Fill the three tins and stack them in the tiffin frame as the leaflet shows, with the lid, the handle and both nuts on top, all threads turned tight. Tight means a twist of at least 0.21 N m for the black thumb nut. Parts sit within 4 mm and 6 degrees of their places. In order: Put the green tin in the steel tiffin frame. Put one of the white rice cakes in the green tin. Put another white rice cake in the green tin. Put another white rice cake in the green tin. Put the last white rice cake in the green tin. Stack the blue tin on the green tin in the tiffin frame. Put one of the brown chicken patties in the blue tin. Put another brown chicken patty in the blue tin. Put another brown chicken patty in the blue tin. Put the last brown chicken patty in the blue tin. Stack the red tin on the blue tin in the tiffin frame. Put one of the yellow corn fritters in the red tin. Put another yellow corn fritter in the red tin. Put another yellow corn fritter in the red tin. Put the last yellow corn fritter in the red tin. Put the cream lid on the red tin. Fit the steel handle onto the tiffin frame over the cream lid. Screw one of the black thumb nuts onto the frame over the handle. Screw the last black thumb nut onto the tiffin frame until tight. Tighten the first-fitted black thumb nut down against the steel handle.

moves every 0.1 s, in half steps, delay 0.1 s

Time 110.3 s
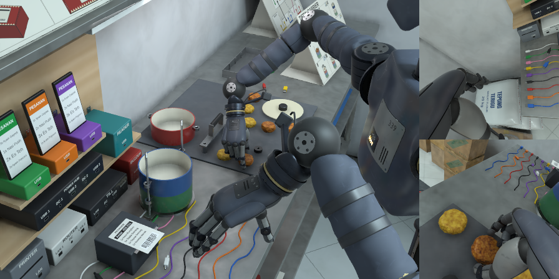C534 R529739574525597494477500403031t515515624i515579625m506544574r490540566l478539560e579643611 L506651401500600500600500507096t515512623i521394624m504394625r487393622l472396602e570646345

Rt500504500i500495500
Rt500501500i500498500
Rt500504499i500496499m500500498r500501498l501500498
Rm500500497r500500497l501500497
Rt500505500i500495500m500500497r500500497
Rm500500497r500500497l500500498
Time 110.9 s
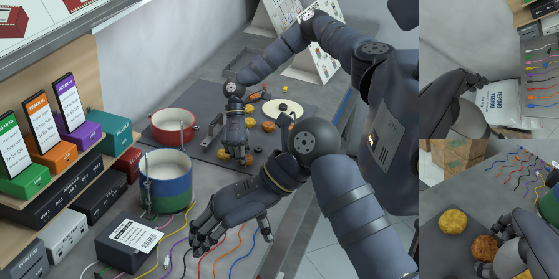C534 R529739574525597494477500403029t515516624i515577625m506544572r490540564l479539558e579643611 L506651401500600500600500507096t515512623i521394624m504394625r487393622l472396602e570646345

Rm500500497l500501498
Rr500501498
hold
R500492500
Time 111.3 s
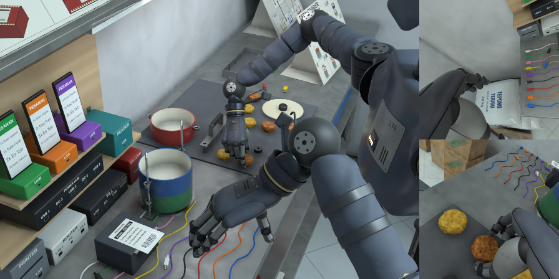C534 R529739574525597494477500403029t515516625i515576626m506544569r490541561l479540555e579643611 L506651401500600500600500507096t515512623i521394624m504394625r487393622l472396602e570646345

R500484500
R500476500
R503470500
R503466500
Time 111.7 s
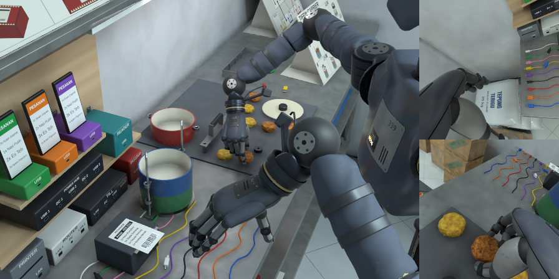C534 R529734574524597494477500403029t515516625i515576626m506544569r490541561l479540555e582642612 L506651401500600500600500507096t515512623i521394624m504394625r487393622l472396602e570646345

R500466500
R500472500
R500480500
R500490500
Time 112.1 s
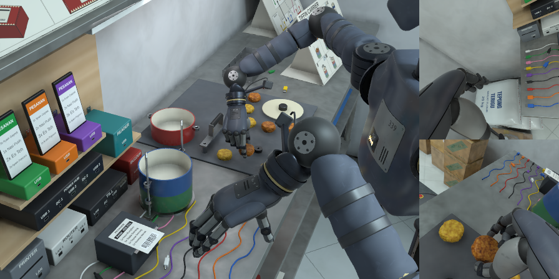C534 R529728574524597494477500403029t515516625i515576626m506544569r490541561l479540555e585641613 L506651401500600500600500507096t515512623i521394624m504394625r487393622l472396602e570646345

hold
R500500500
hold
R500498500
R499486499
R497470497
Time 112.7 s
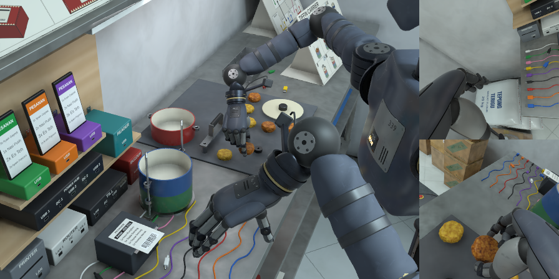C534 R529726574524597494477500403029t515516625i515576626m506544569r490541561l479540555e586641613 L506651401500600500600500507096t515512623i521394624m504394625r487393622l472396602e570646345

R490446490499496499500
R477424483500494500500
R463416472500490500500
R452416463499486499500
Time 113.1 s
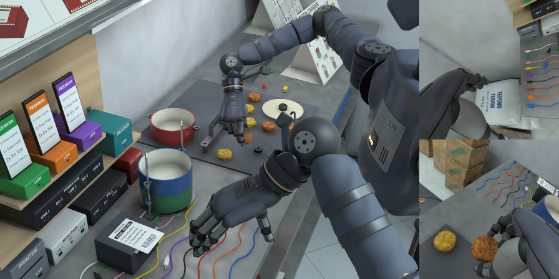C534 R524712570525597495481500402029t515516625i515576626m506544569r490541561l479540555e585640613 L507651401500600500600500507096t515512623i521394624m504394625r487393622l472396602e570646345

R444418457499486499500
R441422455500486500500
R438426452500484500500e422478476 Le500498500
R435430449500482500500
